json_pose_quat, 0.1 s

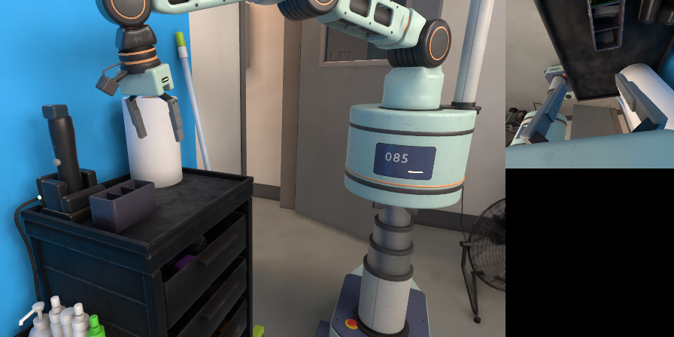R 597 -449 1013, -27 -1 -96, 4 -100 0, 80. Camera 1071 -25 1118, -87 -41 -28, -42 91 0
{"arm": {"position": [0.597, -0.449, 1.013], "rotation": [0.005, 0.991, 0.022, -0.134], "gripper": 0.080}}

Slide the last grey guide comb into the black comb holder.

{"done": true}
